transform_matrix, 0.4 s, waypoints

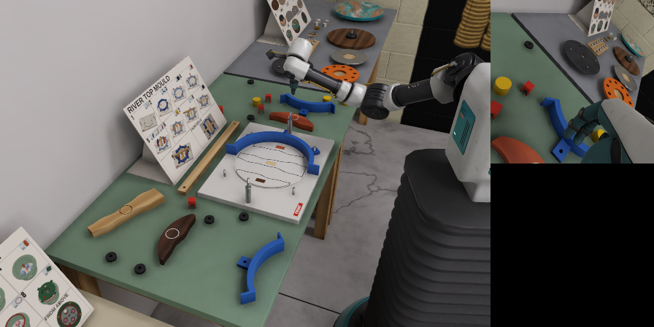R 455 -607 148, 0 1 -100, -8 -100 -1, 34, tips 15 22 124, 24 71 126, 6 72 125, -10 40 66, -21 39 60. Base. Camera 543 923 970, 5 -79 -61, -100 -6 -1
matrix: 0.997 -0.076 -0.001 0.455 -0.076 -0.997 0.008 -0.607 -0.002 -0.008 -1.000 0.148; gripper: 0.034; thumb: 0.015 0.022 0.124; index: 0.024 0.071 0.126; middle: 0.006 0.072 0.125; ring: -0.010 0.040 0.066; little: -0.021 0.039 0.060
base: 0.000 0.000 0.000

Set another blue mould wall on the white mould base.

matrix: 0.952 -0.306 -0.007 0.401 -0.306 -0.952 0.006 -0.682 -0.008 -0.003 -1.000 0.128; ring: -0.010 0.040 0.065
